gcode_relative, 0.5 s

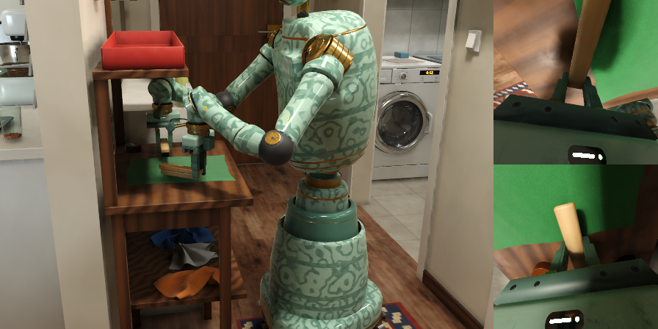R 537 -116 820, 0 1 -100, 100 1 0, 27. L 446 181 822, 1 0 -100, -58 -82 -1, 27. Base. Camera 572 1622 1324, -17 -93 -31, -98 18 0

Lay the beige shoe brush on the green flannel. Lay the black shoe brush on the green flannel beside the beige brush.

T1 G91 G1 X0.9 Y32.8 Z-0.4 A0.0 B0.0 C0.0 S17.0
T2 G91 G1 X0.6 Y0.3 Z0.0 A0.0 B0.2 C-16.2 S17.1
